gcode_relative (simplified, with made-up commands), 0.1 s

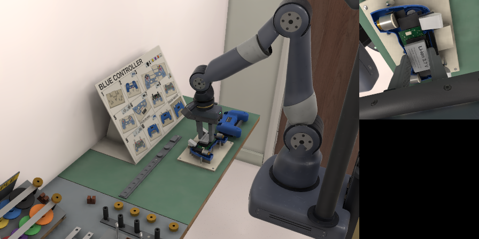R 372 25 62, -10 -7 -99, 99 -4 -10, 30. Base. Camera -60 1180 858, 36 -78 -51, -90 -44 4

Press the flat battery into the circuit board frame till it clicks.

G91 G1 X0.1 Y0.6 Z-1.1 A0.0 B0.0 C0.0 S19.8
